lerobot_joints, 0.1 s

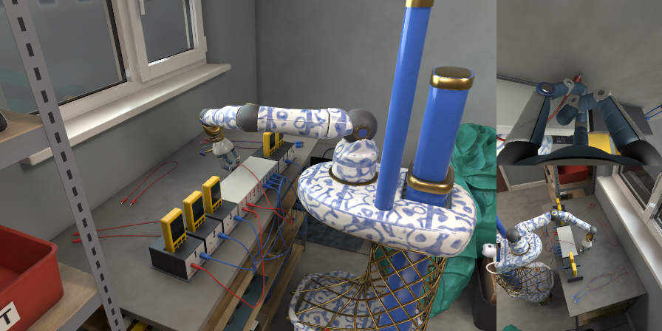R joints -25 84 -67 64 57 84 64, 576 -77 787, -31 -13 -94, -8 -98 17, 6, tips 0 1 137, -18 -10 95, -6 10 147. Torso joints 528. Base. Camera -111 1057 1501, 42 -78 -47, -89 -46 -4
{"j1.pos": -24.7, "j2.pos": 83.9, "j3.pos": -67.3, "j4.pos": 63.8, "j5.pos": 57.0, "j6.pos": 83.6, "j7.pos": 64.2, "grip.pos": 4, "thumb_x.pos": 0.0, "thumb_y.pos": 0.6, "thumb_z.pos": 136.6, "index_x.pos": -17.9, "index_y.pos": -10.1, "index_z.pos": 94.8, "middle_x.pos": -6.2, "middle_y.pos": 9.7, "middle_z.pos": 146.8, "t1.pos": 528.2, "forward.pos": 0.0, "left.pos": 0.0, "turn_left.pos": 0.0}

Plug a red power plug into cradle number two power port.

{"j1.pos": -24.7, "j2.pos": 83.9, "j3.pos": -67.4, "j4.pos": 63.9, "j5.pos": 57.0, "j6.pos": 83.6, "j7.pos": 64.2, "grip.pos": 4, "thumb_x.pos": 0.0, "thumb_y.pos": -8.9, "thumb_z.pos": 141.1, "index_x.pos": -17.8, "index_y.pos": -10.0, "index_z.pos": 95.5, "middle_x.pos": -3.5, "middle_y.pos": 1.7, "middle_z.pos": 143.7, "t1.pos": 528.2, "forward.pos": 0.2, "left.pos": -0.1, "turn_left.pos": 0.0}
